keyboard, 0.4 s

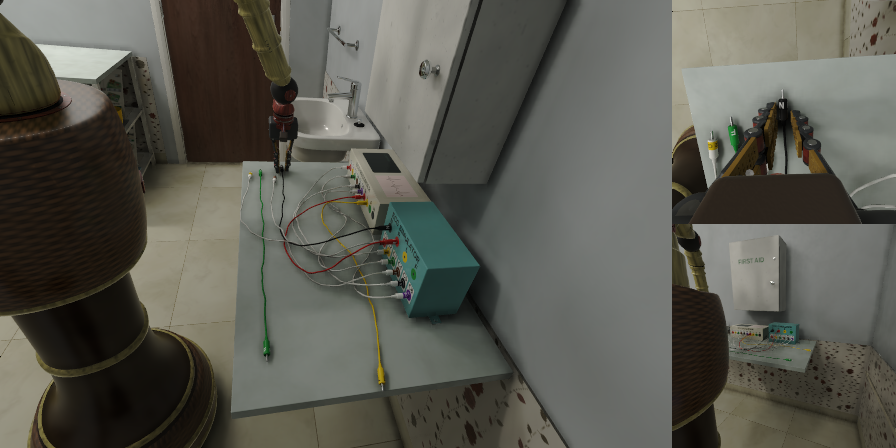R -127 579 1092, -2 99 14, 99 0 17, 19. Base. Camera 604, 7 60 80, 99 -11 0

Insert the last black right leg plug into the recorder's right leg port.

> f3 x19
